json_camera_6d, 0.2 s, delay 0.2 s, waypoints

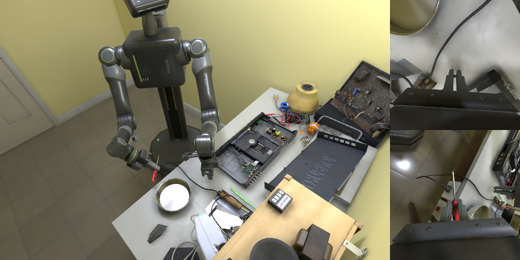R -185 182 968, 67 52 52, 74 -41 -53, 14. L 70 206 931, 16 73 66, 10 -68 73, 6. Camera 846, -9 -69 -72
{"right": {"position": [-0.185, 0.182, 0.968], "rotation": [0.061, -0.744, 0.666, 0.739, -0.414, -0.531], "gripper": 0.014}, "left": {"position": [0.070, 0.206, 0.931], "rotation": [-0.982, 0.047, 0.185, 0.105, -0.677, 0.729], "gripper": 0.006}}

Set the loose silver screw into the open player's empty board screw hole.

{"right": {"position": [-0.185, 0.181, 0.968], "rotation": [0.053, -0.750, 0.659, 0.742, -0.411, -0.529], "gripper": 0.001}, "left": {"position": [0.078, 0.193, 0.886], "rotation": [-0.864, -0.092, 0.495, 0.433, -0.637, 0.638], "gripper": 0.006}}
